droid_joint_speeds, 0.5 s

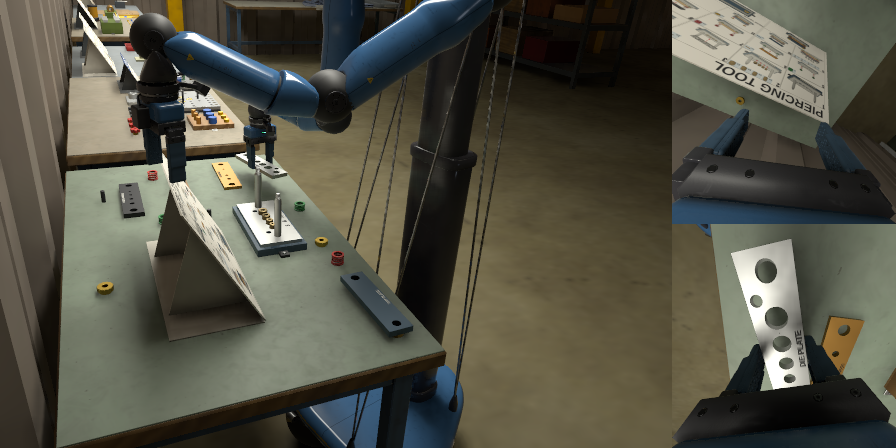R joints 83 -5 100 0 -96 6, 122 -541 66, 0 0 -100, 100 2 0, 56. L joints -21 49 67 0 -115 21, 639 -4 326, 0 0 -100, 0 100 0, 94. Torso joints 845. Base. Camera 986 918 691, -57 -69 -44, -79 61 5

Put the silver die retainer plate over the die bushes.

[-0.22, -0.08, 0.38, -0.01, -0.31, -0.50, 0.51, 0.00, 0.00, 0.01, 0.00, 0.00, 0.00, 0.00, 0.000, 0.000, 0.000, 0.000]
